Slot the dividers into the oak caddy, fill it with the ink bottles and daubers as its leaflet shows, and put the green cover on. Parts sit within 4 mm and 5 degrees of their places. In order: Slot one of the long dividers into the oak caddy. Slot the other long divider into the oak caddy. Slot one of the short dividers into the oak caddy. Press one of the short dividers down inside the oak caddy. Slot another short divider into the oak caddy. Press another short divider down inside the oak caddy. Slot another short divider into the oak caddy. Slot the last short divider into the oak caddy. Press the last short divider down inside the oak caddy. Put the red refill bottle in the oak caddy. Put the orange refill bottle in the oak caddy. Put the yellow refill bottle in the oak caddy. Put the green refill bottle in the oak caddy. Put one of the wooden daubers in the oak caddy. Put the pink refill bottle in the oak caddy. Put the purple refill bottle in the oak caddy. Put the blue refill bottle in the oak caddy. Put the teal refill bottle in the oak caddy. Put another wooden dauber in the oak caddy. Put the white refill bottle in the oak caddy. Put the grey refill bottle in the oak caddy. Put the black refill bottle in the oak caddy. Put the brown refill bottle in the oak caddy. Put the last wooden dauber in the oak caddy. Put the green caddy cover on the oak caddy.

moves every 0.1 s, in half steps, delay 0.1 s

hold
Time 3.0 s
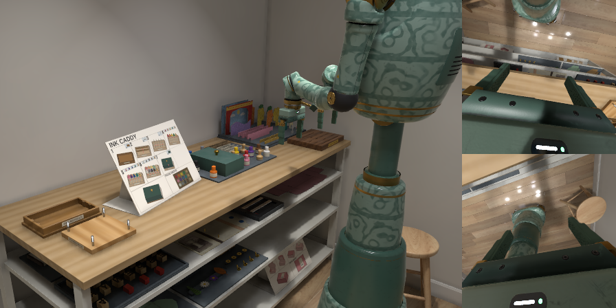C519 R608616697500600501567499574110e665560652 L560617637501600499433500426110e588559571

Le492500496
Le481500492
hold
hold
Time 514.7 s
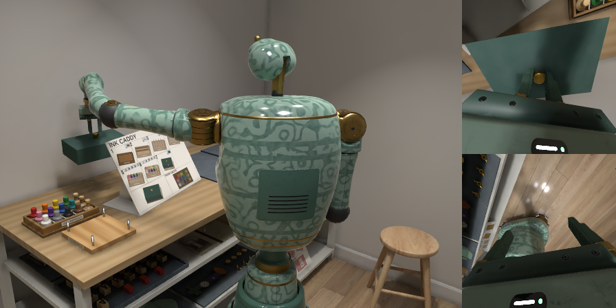C519 R585722660501600500600499510110e597665589 L362623653498600506407500464023e401583591

L456510401494494498500
L456512401494494498500
L460516402494494498500
L464520401496494499500
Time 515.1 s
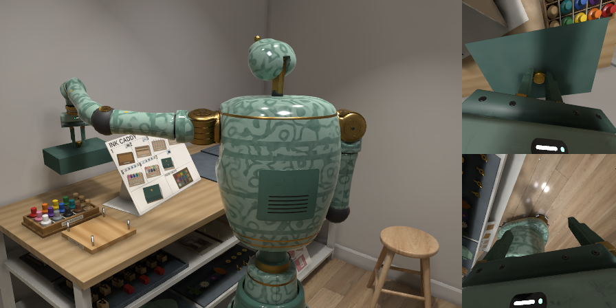C519 R585722660501600500600499510110e597665589 L353626635499600502408500460023e400584581

L473522400497494497500
L483522401498494499500
L495522398498494499500e511518417
L506524397498494499500e516520416
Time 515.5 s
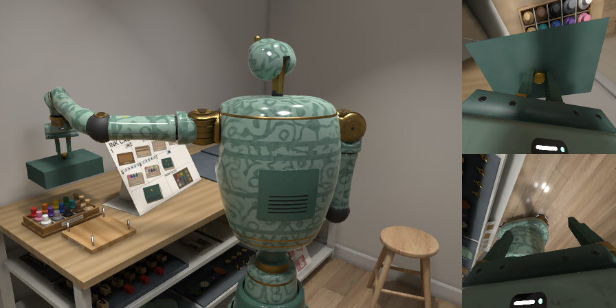C519 R585722660501600500600499510110e597665589 L348631613500600500410500456023e401586567

L511532404500494497500e522522419
L509536418e519520435
L509542444500498500500
L506544468500498500500
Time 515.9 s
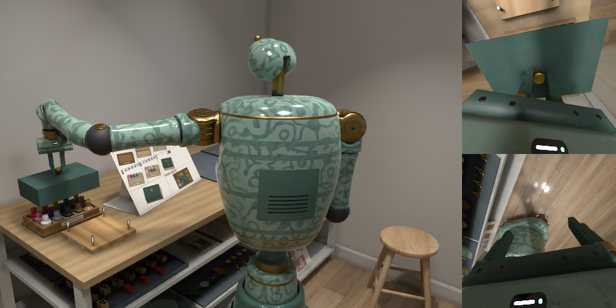C519 R585722660501600500600499510110e598665589 L350640593501600501412501453023e406592548

L505536485
L501522496
hold
hold
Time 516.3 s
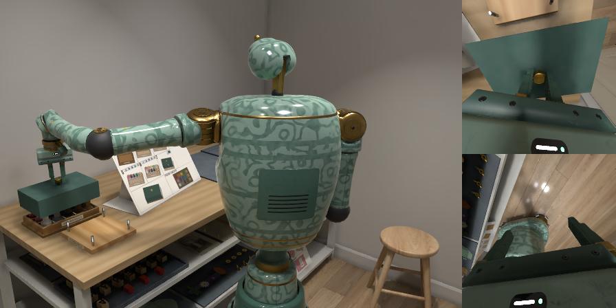C519 R585722660501600500600499510110e598665589 L350646591501600500412501452023e407593546

hold
hold
L502508501499498502500
L500520503
L502532501
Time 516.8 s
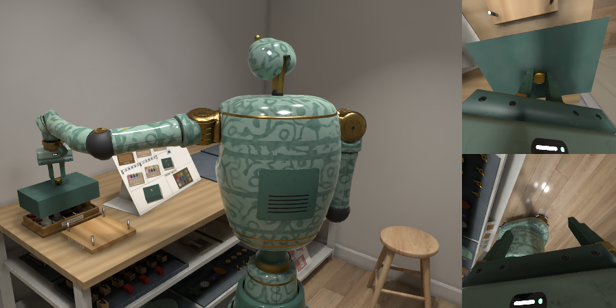C519 R585722660501600500600499510110e598665589 L350647591500600500412500452023e406593546

L500540500502500501500
L500538500
L501530498
L503528500e503514500
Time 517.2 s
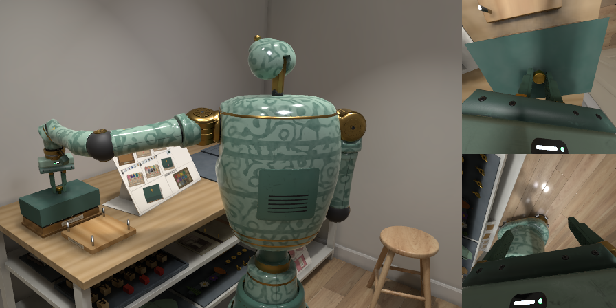C519 R585722660501600500600499510110e598665589 L350654591500600500413500452023e407594546

L503526500
L500522500
L500516500
hold
